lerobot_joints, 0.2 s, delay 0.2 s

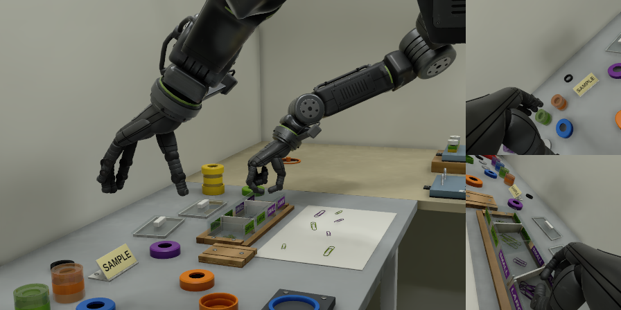R joints 22 50 -54 92 64 -31 -5, 460 -200 39, -7 17 -98, 83 56 4, 2, tips 15 28 90, 15 48 92, 6 37 57, -8 35 50, -18 34 46. L joints 60 78 -90 125 30 -51 70, 440 300 182, 0 0 -100, -100 0 0, 81, tips 13 10 103, 18 -89 104, 3 -90 105, -11 -90 102, -24 -88 86. Torso joints 857. Camera 16 1004 385, 39 -90 -20, -92 -39 -3
{"right_j1.pos": 22.1, "right_j2.pos": 50.5, "right_j3.pos": -54.5, "right_j4.pos": 92.3, "right_j5.pos": 64.1, "right_j6.pos": -31.2, "right_j7.pos": -4.5, "right_grip.pos": 2, "right_thumb_x.pos": 14.9, "right_thumb_y.pos": 28.2, "right_thumb_z.pos": 90.2, "right_index_x.pos": 15.4, "right_index_y.pos": 48.0, "right_index_z.pos": 92.0, "right_middle_x.pos": 5.6, "right_middle_y.pos": 37.2, "right_middle_z.pos": 56.7, "right_ring_x.pos": -8.0, "right_ring_y.pos": 34.5, "right_ring_z.pos": 50.5, "right_little_x.pos": -18.0, "right_little_y.pos": 33.8, "right_little_z.pos": 45.6, "left_j1.pos": 60.1, "left_j2.pos": 78.2, "left_j3.pos": -90.0, "left_j4.pos": 124.9, "left_j5.pos": 30.3, "left_j6.pos": -50.9, "left_j7.pos": 69.8, "left_grip.pos": 100, "left_thumb_x.pos": 12.7, "left_thumb_y.pos": 10.4, "left_thumb_z.pos": 103.3, "left_index_x.pos": 17.7, "left_index_y.pos": -89.1, "left_index_z.pos": 104.2, "left_middle_x.pos": 3.4, "left_middle_y.pos": -89.5, "left_middle_z.pos": 105.2, "left_ring_x.pos": -10.5, "left_ring_y.pos": -90.1, "left_ring_z.pos": 102.1, "left_little_x.pos": -23.6, "left_little_y.pos": -87.9, "left_little_z.pos": 85.7, "t1.pos": 857.2}

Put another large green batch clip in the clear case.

{"right_j1.pos": -1.5, "right_j2.pos": 47.8, "right_j3.pos": -41.5, "right_j4.pos": 111.5, "right_j5.pos": 23.1, "right_j6.pos": -37.0, "right_j7.pos": 32.0, "right_grip.pos": 7, "right_thumb_x.pos": 15.0, "right_thumb_y.pos": 26.8, "right_thumb_z.pos": 90.2, "right_index_x.pos": 14.4, "right_index_y.pos": 52.9, "right_index_z.pos": 92.1, "right_middle_x.pos": 5.6, "right_middle_y.pos": 36.2, "right_middle_z.pos": 60.9, "right_ring_x.pos": -8.0, "right_ring_y.pos": 34.5, "right_ring_z.pos": 52.5, "right_little_x.pos": -18.0, "right_little_y.pos": 33.8, "right_little_z.pos": 46.6, "left_j1.pos": 60.1, "left_j2.pos": 78.2, "left_j3.pos": -90.0, "left_j4.pos": 124.9, "left_j5.pos": 30.4, "left_j6.pos": -50.9, "left_j7.pos": 69.8, "left_grip.pos": 100, "left_thumb_x.pos": 12.7, "left_thumb_y.pos": 10.4, "left_thumb_z.pos": 103.3, "left_index_x.pos": 17.7, "left_index_y.pos": -89.1, "left_index_z.pos": 104.2, "left_middle_x.pos": 3.4, "left_middle_y.pos": -89.5, "left_middle_z.pos": 105.2, "left_ring_x.pos": -10.5, "left_ring_y.pos": -90.1, "left_ring_z.pos": 102.1, "left_little_x.pos": -23.6, "left_little_y.pos": -87.9, "left_little_z.pos": 85.7, "t1.pos": 857.2}
